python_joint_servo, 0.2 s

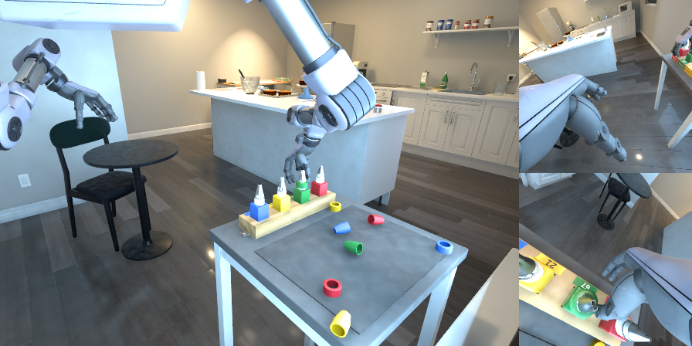R joints -16 37 95 47 -59 -29, 330 -455 948, -23 -12 -97, 85 45 -26, 56, tips 11 13 124, 24 84 125, 5 84 125, -11 40 66, -27 38 59. L joints 9 12 114 49 -95 -16, 460 194 1146, -18 -27 -95, -77 64 -4, 96, tips 15 12 123, 26 -105 124, 5 -106 125, -16 -106 122, -40 -102 103. Torso joints 713. Base. Camera -582 -147 1347, 92 -17 -37, -18 -98 1
right.servo_j([-0.279, 0.641, 1.663, 0.813, -1.022, -0.501])
right.gripper.move(0.056)
right.move_thumb(0.011, 0.013, 0.124)
right.move_index(0.024, 0.084, 0.125)
right.move_middle(0.005, 0.084, 0.125)
right.move_ring(-0.011, 0.040, 0.066)
right.move_little(-0.027, 0.038, 0.059)
left.servo_j([0.165, 0.210, 1.993, 0.847, -1.655, -0.284])
left.gripper.move(0.096)
left.move_thumb(0.015, 0.012, 0.123)
left.move_index(0.026, -0.105, 0.124)
left.move_middle(0.005, -0.106, 0.125)
left.move_ring(-0.016, -0.106, 0.122)
left.move_little(-0.040, -0.102, 0.103)
torso.move(0.713)
base.move(0.000, 0.000, 0.000)

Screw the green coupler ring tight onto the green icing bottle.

right.servo_j([-0.364, 0.685, 1.708, 0.837, -0.965, -0.476])
right.gripper.move(0.061)
right.move_thumb(0.013, 0.008, 0.124)
right.move_index(0.024, 0.085, 0.125)
